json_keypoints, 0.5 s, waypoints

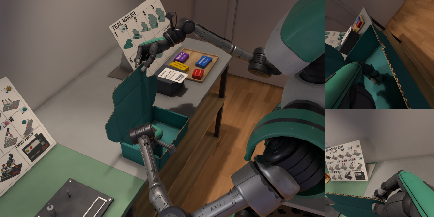R 608 -97 1000, -5 82 -57, 99 -2 -11, 1, tips 15 37 125, 24 52 126, 6 53 126, -10 40 66, -21 39 59. L 509 32 758, 25 -2 -97, -4 100 -3, 61, tips 12 -9 124, 22 -85 125, 6 -85 125, -10 -40 64, -21 -39 58. Base. Camera 84 734 1635, 36 -68 -64, -89 -46 -1
{"right": {"points": [613.4, -195.7, 1067.6, 597.7, -96.7, 1000.9, 618.3, -97.1, 998.7], "thumb": [15.0, 36.9, 124.9], "index": [23.9, 52.1, 125.9], "middle": [6.3, 53.0, 125.5], "ring": [-9.5, 40.1, 65.9], "little": [-21.4, 39.1, 59.3]}, "left": {"points": [479.5, 34.1, 873.9, 507.2, 72.2, 756.3, 510.8, -8.6, 758.9], "thumb": [12.2, -8.6, 123.8], "index": [21.7, -84.5, 124.8], "middle": [6.2, -84.7, 125.1], "ring": [-9.6, -40.3, 64.4], "little": [-21.4, -39.4, 58.4]}, "base": [0.0, 0.0, 0.000]}

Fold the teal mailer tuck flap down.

{"right": {"points": [599.0, -195.2, 1065.6, 595.1, -96.5, 996.8, 615.3, -96.9, 998.1], "thumb": [20.3, 74.6, 104.3], "index": [18.0, 31.7, 115.7], "middle": [4.9, 37.6, 115.3], "ring": [-9.5, 40.1, 61.2], "little": [-20.9, 39.1, 56.2]}, "left": {"points": [480.1, 35.8, 859.0, 506.5, 74.9, 741.5, 509.7, -6.0, 743.2], "thumb": [14.9, -8.9, 124.3], "index": [23.4, -84.9, 125.3], "middle": [6.1, -84.9, 125.1], "ring": [-9.6, -40.3, 64.5], "little": [-21.0, -39.7, 58.3]}, "base": [0.0, -0.1, 0.000]}
